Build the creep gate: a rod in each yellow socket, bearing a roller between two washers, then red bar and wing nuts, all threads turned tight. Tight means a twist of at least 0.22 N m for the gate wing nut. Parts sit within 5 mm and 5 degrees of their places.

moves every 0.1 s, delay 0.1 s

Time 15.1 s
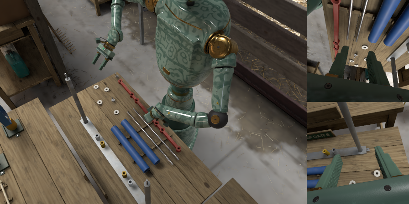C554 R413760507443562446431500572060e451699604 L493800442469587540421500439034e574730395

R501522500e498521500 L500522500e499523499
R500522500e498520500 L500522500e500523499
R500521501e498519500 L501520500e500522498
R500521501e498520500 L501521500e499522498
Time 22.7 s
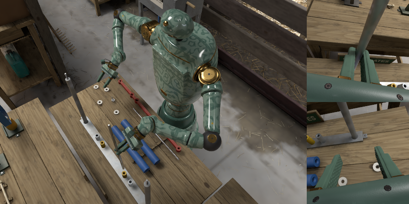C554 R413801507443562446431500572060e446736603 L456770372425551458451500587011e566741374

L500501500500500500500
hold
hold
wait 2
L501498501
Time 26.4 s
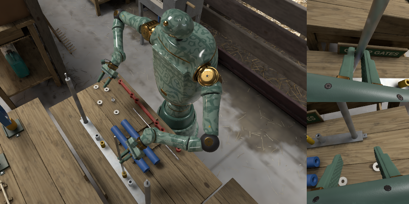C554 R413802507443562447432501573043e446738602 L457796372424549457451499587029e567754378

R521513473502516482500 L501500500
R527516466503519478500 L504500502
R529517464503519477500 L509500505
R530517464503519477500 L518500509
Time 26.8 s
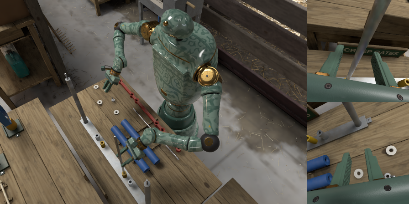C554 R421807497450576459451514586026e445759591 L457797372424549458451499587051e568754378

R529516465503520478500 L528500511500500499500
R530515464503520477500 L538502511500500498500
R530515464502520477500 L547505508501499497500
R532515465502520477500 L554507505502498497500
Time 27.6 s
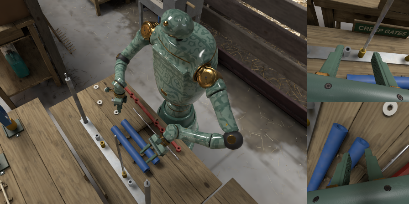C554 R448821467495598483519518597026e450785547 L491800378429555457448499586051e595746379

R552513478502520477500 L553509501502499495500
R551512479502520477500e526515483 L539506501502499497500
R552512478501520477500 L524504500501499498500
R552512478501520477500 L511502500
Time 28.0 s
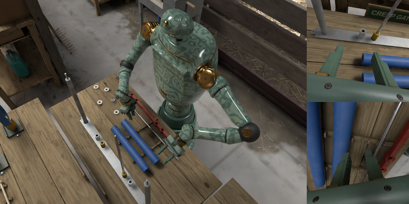C554 R469827457522596483550504587026e458790538 L512804378433561458447500585051e610735383

R551512477502520477500
R549513478502520478500
R544515479502518480500e536511494
R533520485501513485500
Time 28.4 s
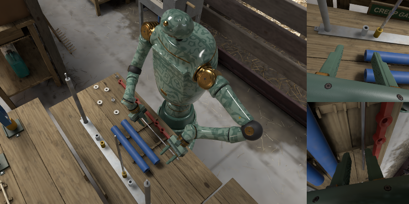C554 R490832448546585476570481569026e471795533 L515804378433562458447500585051e611734383

R520525490500508490500
R509524496
R502518499499502499500
R500510501
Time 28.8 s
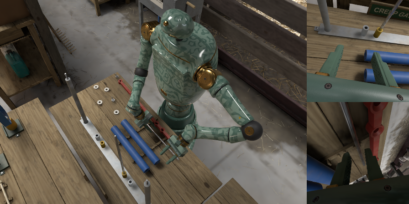C554 R500842443556577470574468559026e481798531 L515805378433562458447500585051e611734383

hold
hold
hold
R500508502
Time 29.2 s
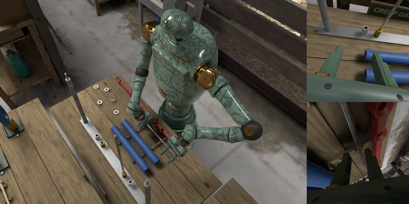C554 R500844443556577469575469558026e482798532 L515804378433562458447500585051e611734383

R502517504
R504525506500499500500
R506528507
R505522506
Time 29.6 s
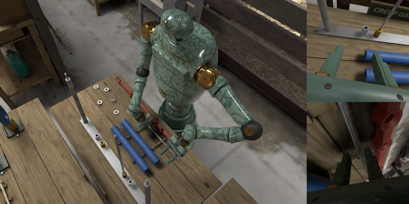C554 R501852445556577469575469559026e483798532 L515804378433562458447500585051e611734383

R503512503
R501504501
hold
hold
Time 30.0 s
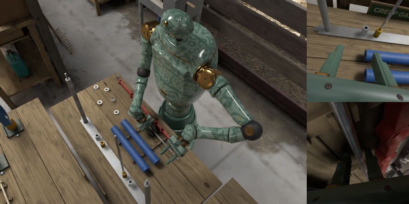C554 R502857446556577469575469559026e484799532 L515804378433562458447500585051e611734383

R500500501500500501474
hold
hold
R498501499500500500500
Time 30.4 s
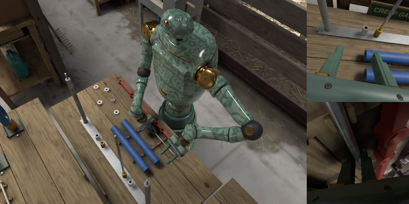C554 R502857447556577469575469559012e485799533 L515804378433562458447500585051e611734383

hold
hold
R498495499
R498487499
R499469498
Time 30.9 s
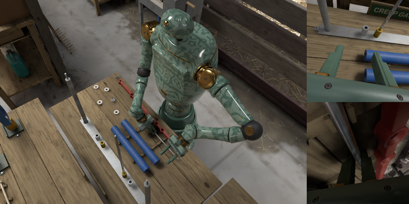C554 R502857447556577470575469558012e485799533 L515805378433562458447500585051e611734383

R499453499499499500500e493499504
R495444498498496503500e487497500
R487440497497492507500e478494492
R478443495496486513500
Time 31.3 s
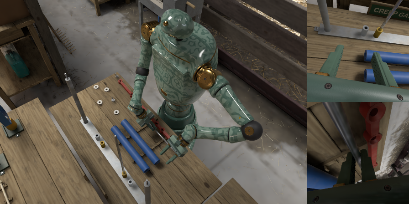C554 R501840446554579470575472560012e481798534 L515804378433562458447500585051e611734383

R472448494495482518500
R468451493494479521500
R466452492493479522500
R465451491493479522500e465472474
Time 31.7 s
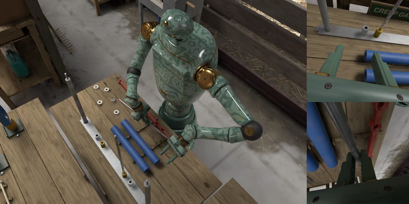C554 R491819444540589477562492578012e466792526 L515804378433562458447500585051e611734383

R465451491493479522500
R466450490494478522500
R466450490494479522500
R465450490493479522500e475465483
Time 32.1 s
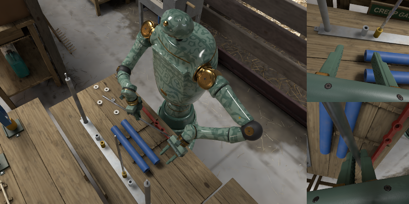C554 R476799440517596478534515593012e452779516 L515804378433562458447500585051e611734383

R465452491493479522500e476465488
R465456490493479522500e477465492
R464463489494480522500e483474496
R463474488493480522500e490487503
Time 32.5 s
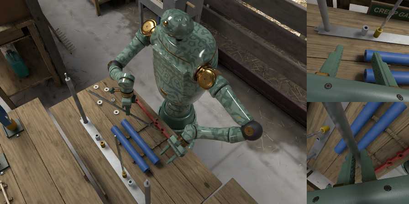C554 R462780436493596472496528596012e441763510 L515805378433562458447500585051e611734383

R462484488493480522500e496502508
R461489488493479522500e501512511
R462492487493479522500e502515513
R462493487493480522500
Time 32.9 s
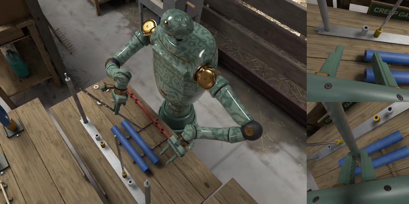C554 R446772431474587459458528586012e439762512 L515805378433562458447500585051e611734383

R461494487493479522500
R462493488493479521500
R464493488493479521500
R468497489494481519500
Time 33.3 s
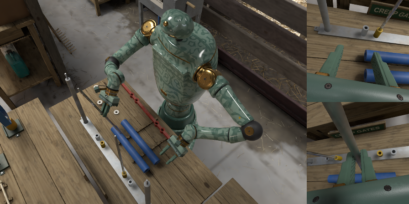C554 R430770425463573443427516567012e436764519 L515804378433562458447500585051e611734383

R473501491495484516500
R484505495496490509500
R492506499498495504500
R498504500
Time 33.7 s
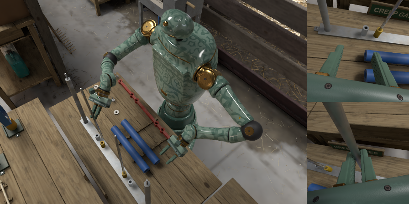C554 R418770421462560430412500548012e433763527 L515805378433562458447500585051e611734383

hold
hold
R501499501
R501499501499500501500
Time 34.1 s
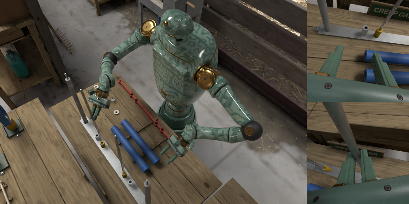C554 R418771421462559429412500547012e433764528 L515805378433562458447500585051e611734383

hold
R501501501
R501506502
R501513503499500501500
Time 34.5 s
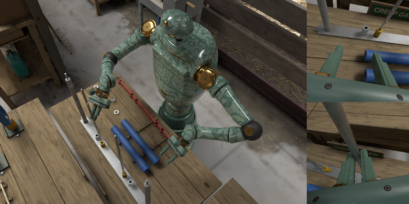C554 R418772421462559429412500547012e433764528 L515805378433562458447500585051e611734383

R500519503498500501500
R500520502
R501517502
R501512501
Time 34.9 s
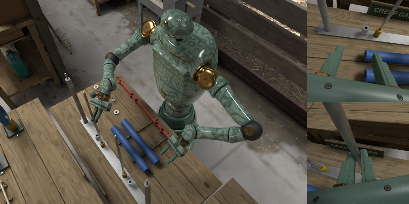C554 R418780422461557428412500547012e435768531 L515805378433562458447500585051e611734383

R501510501
R500507501
R500505501
R500503501
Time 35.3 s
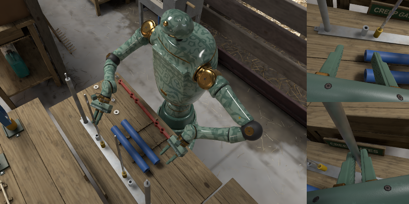C554 R418784422461557427412500547012e436769532 L515804378433562458447500585051e611734383

hold
hold
R501498501
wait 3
R501498501
hold
hold
R501502502
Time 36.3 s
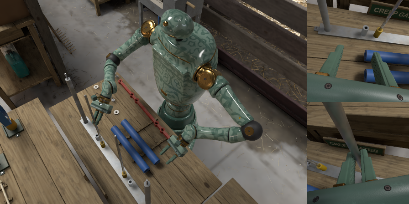C554 R418785422461557428412500547012e436770532 L515805378433562458447500585051e611734383

R501507502
R501514501
R500519501
R500518501e507509502
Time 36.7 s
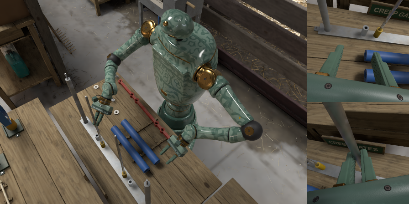C554 R418790422461557428412500547012e437771533 L515805378433562458447500585051e611734383

R500515501
R501509501
R501505501
hold
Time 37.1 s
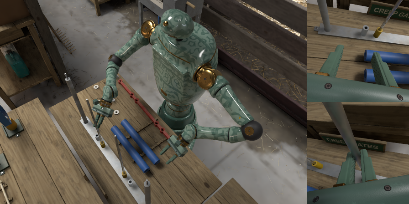C554 R418795422461557427412500547012e439774534 L515804378433562458447500585051e611734383

L500500500
hold
hold
R500499500
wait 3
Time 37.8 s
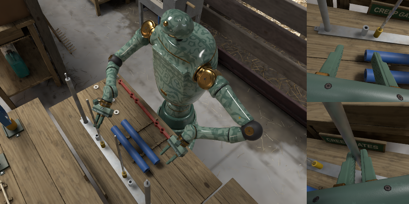C554 R418795422461557428412500547012e439774533 L515805378433562458447500585051e611734383

hold
R500500501500500500540
R500500501500500500540
R501500501500500500533
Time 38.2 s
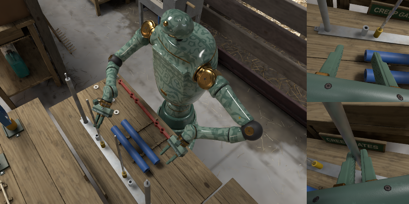C554 R418795422461557427412500547023e439774533 L515804378433562458447500585051e611734383

hold
R501500501
R503502506
R506505513
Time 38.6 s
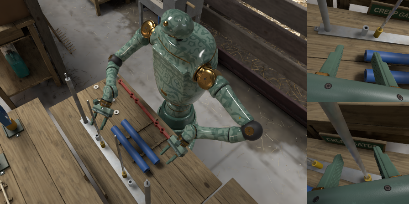C554 R418795422461557427412500547056e439774534 L515805378433562458447500585051e611734383

R509505524500502500500
R508506533500506500500
R501512542500515500500
R493519546500522499500
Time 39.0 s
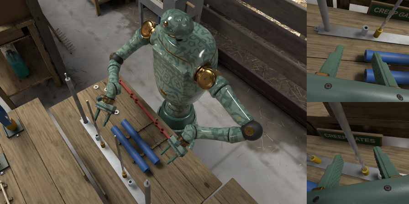C554 R421797431459557429413500550056e441776542 L515805378433562458447500585051e611734383

R487524549500528499500
R483526551501531499500
R483527552501532499500
R483527552501532499500
